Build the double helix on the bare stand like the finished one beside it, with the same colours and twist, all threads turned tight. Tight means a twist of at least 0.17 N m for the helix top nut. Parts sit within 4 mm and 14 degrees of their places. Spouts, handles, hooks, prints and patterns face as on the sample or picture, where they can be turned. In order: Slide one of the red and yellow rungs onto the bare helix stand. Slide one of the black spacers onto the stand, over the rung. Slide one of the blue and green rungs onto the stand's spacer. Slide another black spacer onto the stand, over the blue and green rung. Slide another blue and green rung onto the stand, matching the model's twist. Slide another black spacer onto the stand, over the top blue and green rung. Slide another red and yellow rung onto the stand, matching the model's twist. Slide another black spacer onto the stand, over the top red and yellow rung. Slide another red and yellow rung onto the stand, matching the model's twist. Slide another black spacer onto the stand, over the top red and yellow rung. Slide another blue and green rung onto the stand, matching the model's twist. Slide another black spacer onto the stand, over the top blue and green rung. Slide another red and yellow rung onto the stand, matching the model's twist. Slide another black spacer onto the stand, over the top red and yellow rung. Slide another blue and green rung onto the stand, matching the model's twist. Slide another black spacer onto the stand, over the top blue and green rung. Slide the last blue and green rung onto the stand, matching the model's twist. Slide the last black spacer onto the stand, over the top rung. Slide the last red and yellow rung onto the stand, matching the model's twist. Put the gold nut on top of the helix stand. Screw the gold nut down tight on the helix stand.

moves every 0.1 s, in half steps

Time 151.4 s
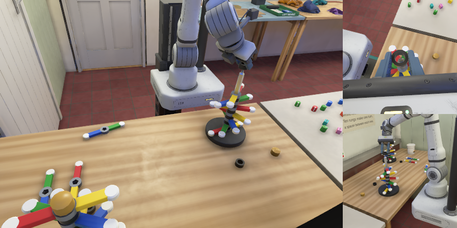C539 R567578417556571543561499421031e525508480

R500526500
R500530500
R500532500
R500544500
R500558500
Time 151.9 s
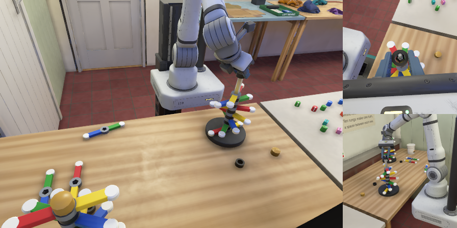C539 R568587417556571543561499421031e526509477

R500564498
R500562500
R500556500
R500546500
R500530500
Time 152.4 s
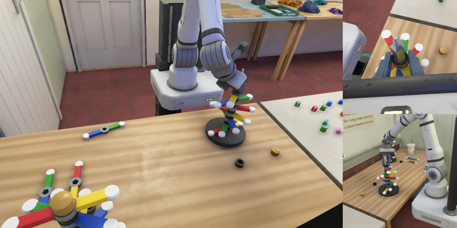C539 R568603417556571543561499421031e526510469

R500514500498500500510
R498504500498500500508
R498500500500500500500
R500500500
hold
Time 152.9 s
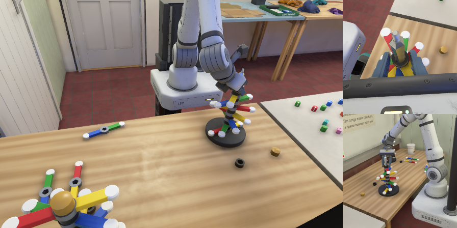C539 R567604417556571542561499421039e526511468

hold
hold
R484480488500500500508
R464464477
R433462470498506502500
R409476472497510505500
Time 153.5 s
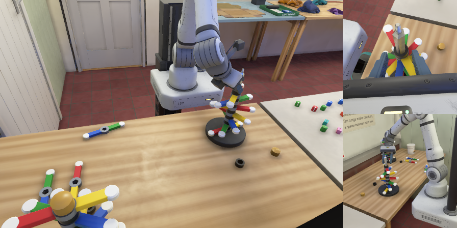C539 R560598413556572541560499420047e524510469

R395492478497514505500
R392508482497516507500
R391520489497518509500
R391526491495518509500
R392530495495516507500
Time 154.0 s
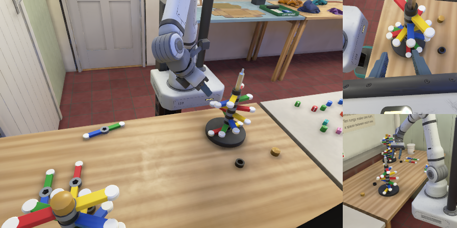C539 R533600409557576530548499412047e517511469

R392536497497516507500
R394540498497516507500
R395542500497514509500
R395546502499512506500
R397550504499512506500
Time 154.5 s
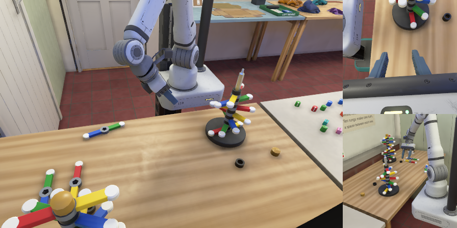C539 R505610408557579521536499407047e507513465

R399554503499512506500
R400552507499510506500
R400554507499508504500
R402556507499508504500
R402556507499508504500
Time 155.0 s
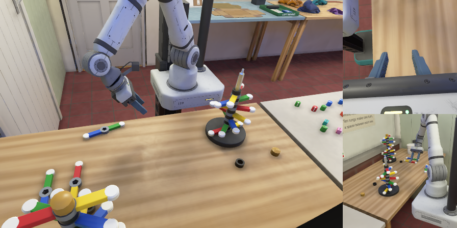C539 R479624409556582515527499404047e492520458

R402556509499508504500
R402556509499508504500
R402554509499508504500
R402552507501508504500
R404550507501508504500
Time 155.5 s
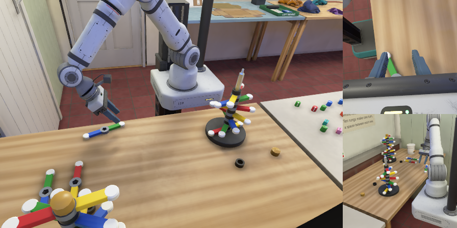C539 R453638412555583510520499402047e475531453

R418542505501508504500
R436532506499506504500
R464518504
hold
hold
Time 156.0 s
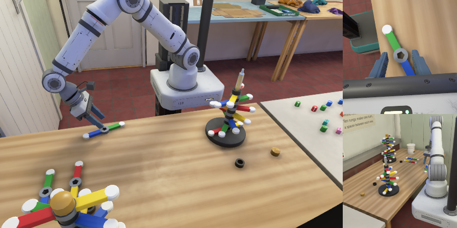C539 R439645413553584508516499401047e465538452

hold
hold
hold
R506524499
R510546500500502500500
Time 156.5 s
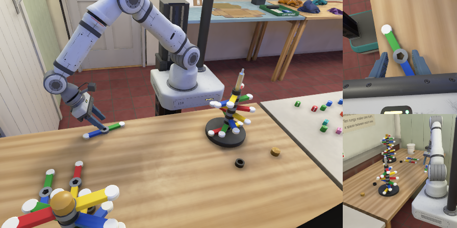C539 R440648413553584508516499401047e465538452

R510552500
R508540501500502500485
R504522501
R502512500
hold
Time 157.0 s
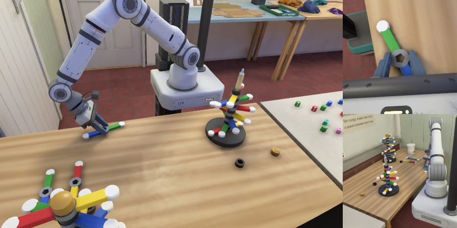C539 R442655413553584507514499401035e463542450

hold
hold
R500504500500500500497
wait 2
R508478501500498500495
R518450501500494502500
R543428503501488504500
R565422504501482504500
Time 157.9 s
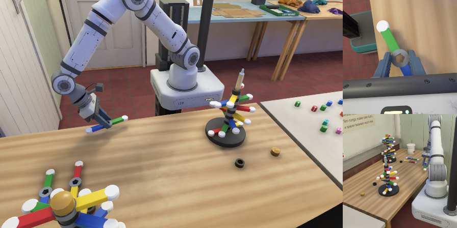C539 R448644413551585510520500402034e469536452

R580422506498478502500
R584424505498476502500
R586426505500476502500
R588428505500476502500
R588430505498476502500
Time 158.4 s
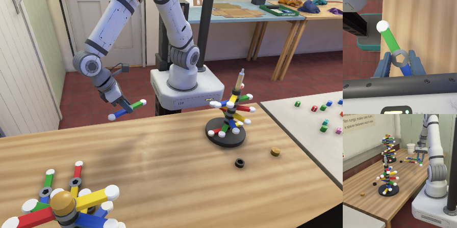C539 R468627414546587519538500408034e489521458

R588432505498476502500
R590432504500476500500
R591434502500476500500
R591434502500476500500
R592436504500476498500
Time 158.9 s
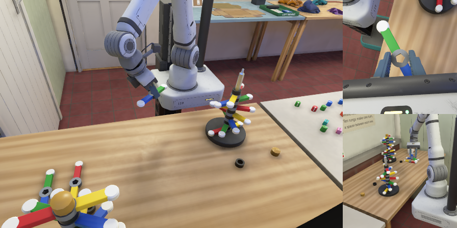C539 R494608416538588528560500420034e507512469

R591436502500476498500
R593436500502478498500
R595438499502478498500
R595440499501476496500
R595440499503476495500
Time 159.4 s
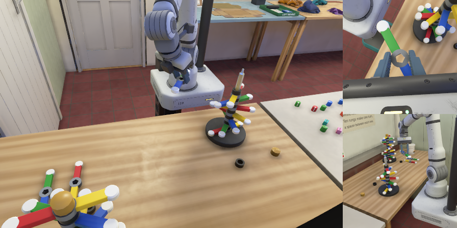C539 R518592416532587537575500434034e518508478

R595442499504478497500
R597444499504478497500
R599446501503476495500
R601448500505476495500
R601454498505476495500
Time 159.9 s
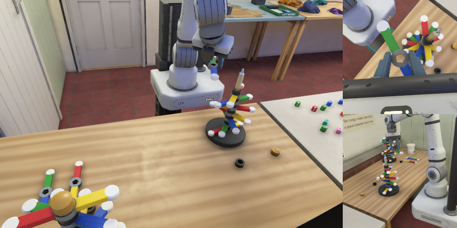C539 R544578417525585546588500452034e524508480

R605466500504474497500
R605480500502474498500
R589498502502476498500
R567514502500480498500
R536514500
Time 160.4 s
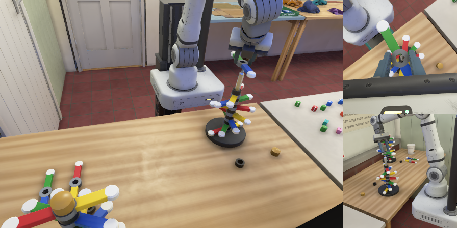C539 R566576418515584551596500472034e530509474

R514506500
hold
hold
R500506500
R500512502500498500500
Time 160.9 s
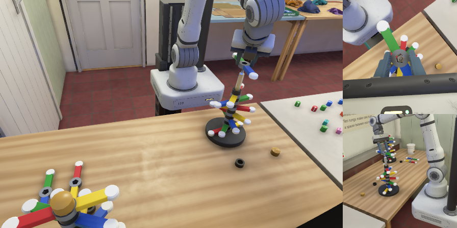C539 R567577418516584551596499471034e531509474

R500520502
R500526500
R500530500
R500532500
R500546500
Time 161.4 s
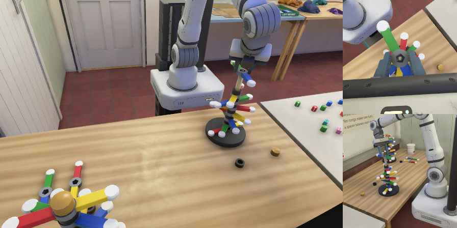C539 R567585418515584551596499472034e531510472

R500558500
R500568500
R500566500
R500544500
R498520500500500500510
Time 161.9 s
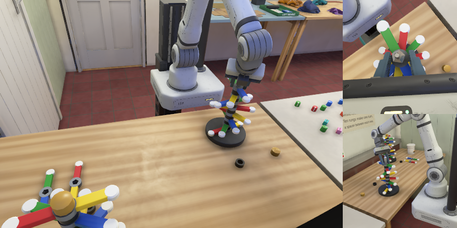C539 R567599417515584552596499472034e533511467

R498504500500500500508
hold
hold
hold
hold
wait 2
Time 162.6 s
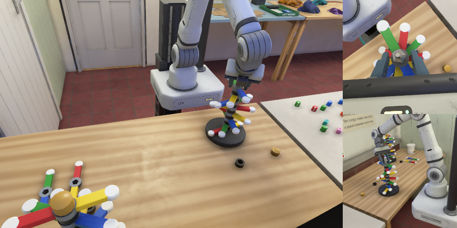C539 R567600417515584552596499472042e533511467

R493482483500502500505
R486464462500504500500
R466458436498514500500
R450466423498524500500
R435478419500532500500
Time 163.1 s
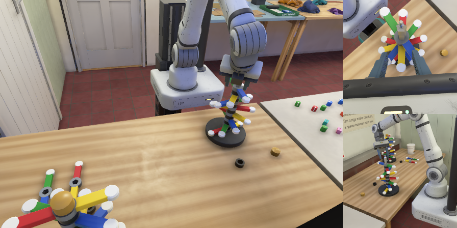C539 R559591404522585548592499461047e531513463

R429492422500536500500
R426504425500538500500
R424512429500538500500
R421522431500538500500
R419532436500538500500
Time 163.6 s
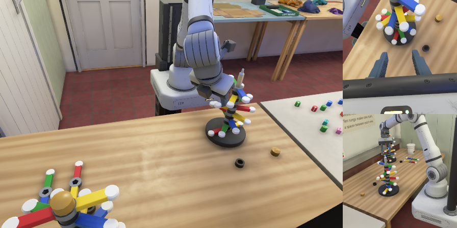C539 R539594385537584539573499432047e522517451

R418538440500536502500
R418542442498534502500
R418544444498534500500
R417548446500534500500
R415550448500532500500
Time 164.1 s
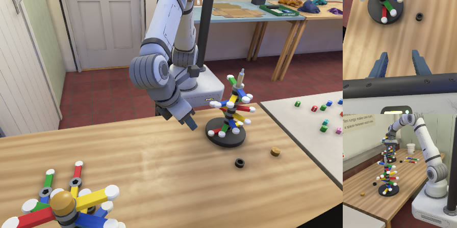C539 R517605370547584526549500413047e511525440

R417552448500532500500
R417550450500534500500
R415552450498534500500
R415552450498534500500
R415552450500534500500
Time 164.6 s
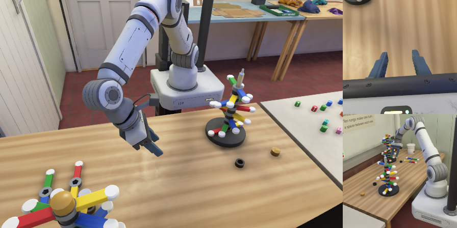C539 R495619356553584510520499402047e498536431

R415550450500534500500
R413550451500534502500
R413548451498534502500
R413548449498534500500
R411548449498536500500
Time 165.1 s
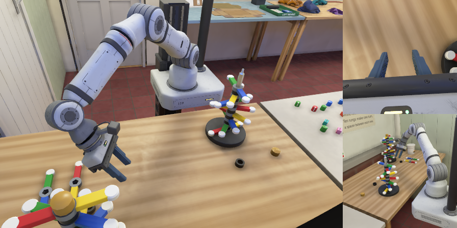C539 R473631343554584494490499401047e484550424

R411548449500536500500
R411546451500536502500
R413546451500536502500
R425540457498530500500
R442530466498524500500
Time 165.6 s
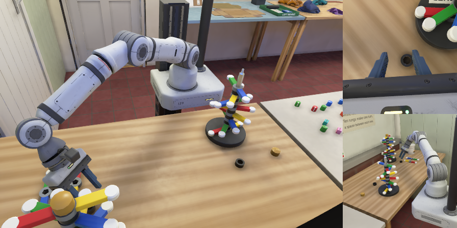C539 R452642332550584479463500407047e472570419

R469516481
R491504493
hold
hold
R500500500500502500500
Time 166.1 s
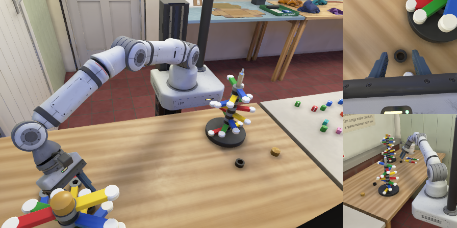C539 R448644329549584476458499409047e470574418

hold
R502512500500500500500
R506536497
R509550495
R507546495
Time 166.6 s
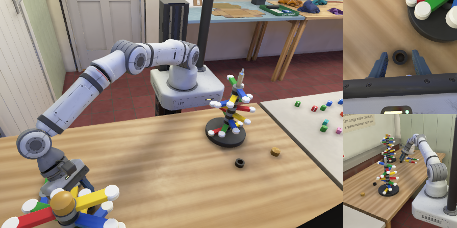C539 R450651329549584476457499410047e470577417

R506530497500500500481
R504516499
R502506500
hold
hold
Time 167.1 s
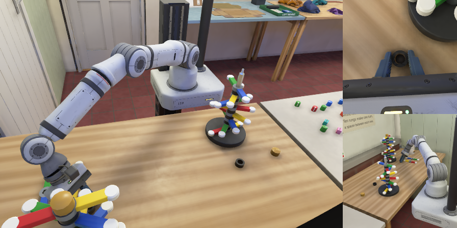C539 R450655328549584476457499410031e470579416

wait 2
R500500500500500500497
R500500500500500500497
R500500500500500500497
hold
R503486504500500500495
R509462509
R527438520
R552428536500500502500
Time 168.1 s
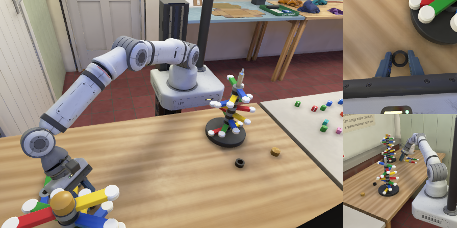C539 R451650330549584476457499410031e472571418

R568426550
R575428555
R576432557
R578434557
R578434559502498502500
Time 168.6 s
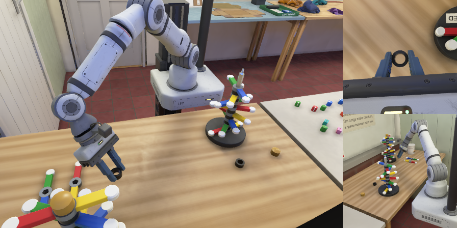C539 R472630344548584476457498410031e485542431

R578436559
R578438559
R580438558
R580438558
R580438558
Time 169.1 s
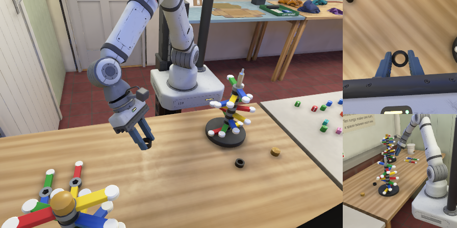C539 R490616358547585477458499409031e500523448

R578440559
R580440558
R580440560500498500500
R580442560
R580442560
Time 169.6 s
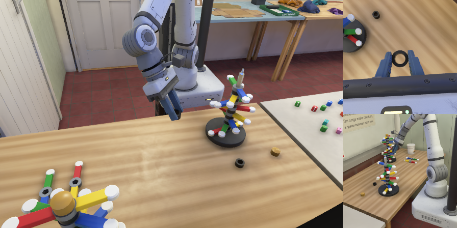C539 R513599375547585477458498409031e513511468

R580444560502498498500
R583444562
R583446562500498498500
R583446562500498498500
R583448562500498498500
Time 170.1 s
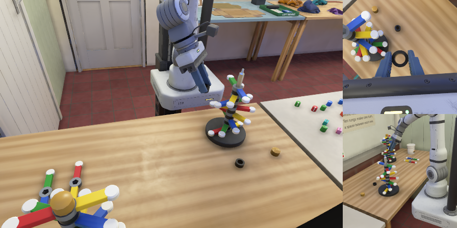C539 R535585392548585477459498409031e522507491

R585452564500498498500
R587456565500496498500
R589464565
R591476565
R586492558500498498500
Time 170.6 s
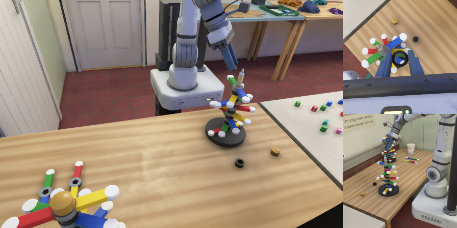C539 R557575409549584477461498408031e522508512

R570510548
R547516529502498498500
R522510511
hold
hold
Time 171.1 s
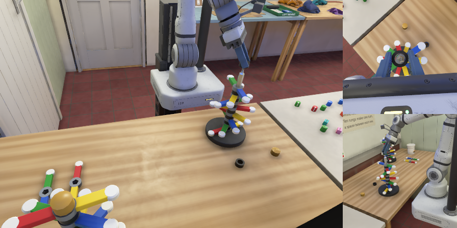C539 R568577416550584478462499408031e519508516

hold
R500506498
R502512498
R502520500
R500526500
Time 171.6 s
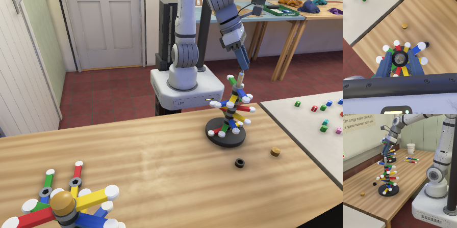C539 R568579415550584478462499408031e519508516

R498530500
R500532500
R500538500
R500548500
R500552498
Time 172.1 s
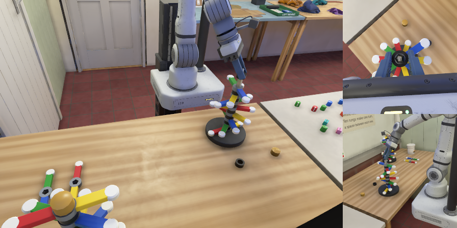C539 R568587415550584478462499408031e520508512

R500550500
R500534502
R500516500500500500510
R500504500500500500508
hold
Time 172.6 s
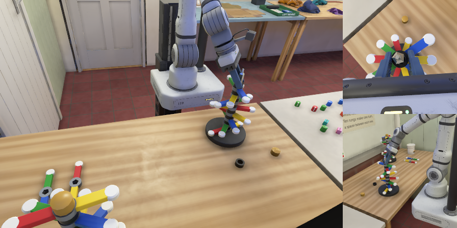C539 R568597415551584479462499408033e521507509

R500500500
hold
hold
R481480507500500500508
R457460513
R425454512498502502500
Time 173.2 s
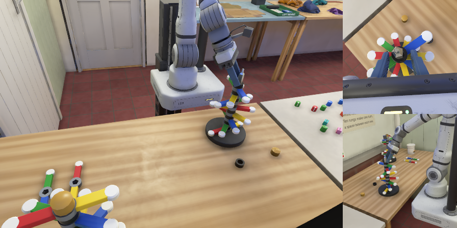C539 R564593416551584478462499408046e521508513

R403464503500506502500
R390486485502508502500
R388506471503510504500
R389524461503512506500
R392534456503512506500
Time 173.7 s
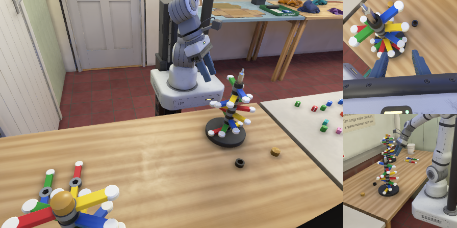C539 R537590412547585476455499411047e526507511

R396540453503514506500
R397544449503514504500
R399546449501514504500
R401550447501514506500
R402550444503516506500
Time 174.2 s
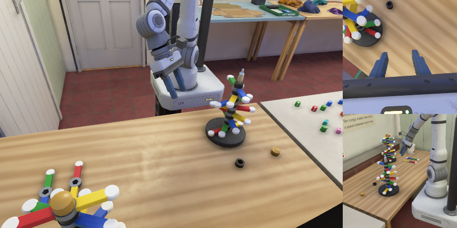C539 R511601400541587472445499416047e520507490

R402550444503516504500
R402550442503518504500
R404548442503518506500
R404546440503518506500
R403544438501520504500
